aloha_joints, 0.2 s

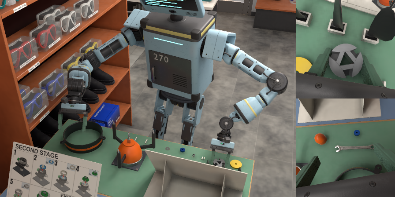R joints 72 31 -57 71 -124 63 10, 671 -217 195, 55 22 -81, 38 -93 0, 110. L joints 30 78 -68 117 9 -46 -90, 362 436 17, 58 13 -80, 23 -97 1, 57. Torso joints 513. Base. Camera 1617 802 1259, -71 -44 -56, -52 85 -1
[0.521, 1.364, -1.185, 2.037, 0.152, -0.805, -1.573, 0.52, 1.251, 0.537, -0.997, 1.240, -2.163, 1.094, 0.182, 1.00, 0.513, 0.000, 0.000, 0.000]

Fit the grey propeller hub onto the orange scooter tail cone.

[0.526, 1.373, -1.184, 2.050, 0.161, -0.811, -1.577, 0.43, 1.252, 0.537, -0.996, 1.241, -2.163, 1.094, 0.182, 1.00, 0.513, 0.000, 0.000, 0.000]
